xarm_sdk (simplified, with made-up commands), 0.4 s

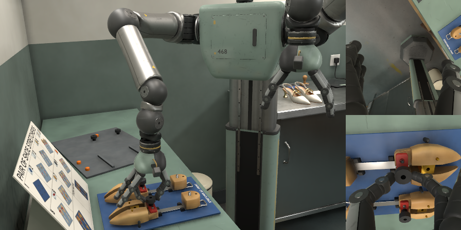R 578 -125 919, 5 -4 -100, 73 -68 6, 23, tips 0 -21 145, 23 95 136, 0 20 146, -23 94 136. L 498 256 1207, 0 0 -100, 0 -100 0, 126, tips 0 76 145, 23 -74 147, 0 -74 147, -23 -74 147. Base. Camera 1325 354 1429, -85 -45 -29, -45 89 -4
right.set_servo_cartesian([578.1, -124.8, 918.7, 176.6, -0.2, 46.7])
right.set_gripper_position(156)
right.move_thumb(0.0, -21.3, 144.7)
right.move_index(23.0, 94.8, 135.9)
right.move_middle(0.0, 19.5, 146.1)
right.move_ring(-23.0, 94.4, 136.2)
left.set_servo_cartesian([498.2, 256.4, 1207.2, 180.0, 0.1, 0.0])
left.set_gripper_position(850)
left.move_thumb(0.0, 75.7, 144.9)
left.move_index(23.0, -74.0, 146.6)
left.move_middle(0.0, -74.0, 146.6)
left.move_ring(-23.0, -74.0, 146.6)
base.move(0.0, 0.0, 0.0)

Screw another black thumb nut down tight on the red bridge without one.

right.set_servo_cartesian([578.9, -124.2, 918.6, 176.6, -0.2, -1.1])
right.set_gripper_position(46)
right.move_thumb(0.0, 13.8, 124.7)
right.move_index(23.0, 86.9, 141.1)
right.move_middle(0.0, -29.5, 112.0)
right.move_ring(-23.0, 84.4, 142.1)
left.set_servo_cartesian([498.2, 256.5, 1207.2, 180.0, 0.1, 0.0])
base.move(0.1, 0.1, 0.0)
